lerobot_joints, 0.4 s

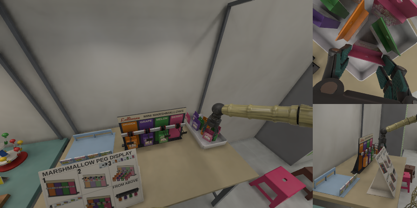R joints 116 59 44 102 -81 -64 81, 717 -430 107, 1 1 -100, -71 -70 -1, 69. Torso joints 672. Base. Camera 139 -1 760, 84 0 -55, 0 -100 0
{"j1.pos": 115.9, "j2.pos": 59.1, "j3.pos": 43.5, "j4.pos": 102.1, "j5.pos": -81.3, "j6.pos": -63.9, "j7.pos": 80.8, "grip.pos": 62, "t1.pos": 672.0, "forward.pos": 0.0, "left.pos": 0.0, "turn_left.pos": 0.0}

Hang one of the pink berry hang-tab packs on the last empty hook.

{"j1.pos": 117.6, "j2.pos": 59.4, "j3.pos": 43.4, "j4.pos": 102.7, "j5.pos": -80.5, "j6.pos": -65.3, "j7.pos": 80.7, "grip.pos": 60, "t1.pos": 672.0, "forward.pos": 0.1, "left.pos": 0.0, "turn_left.pos": 0.0}
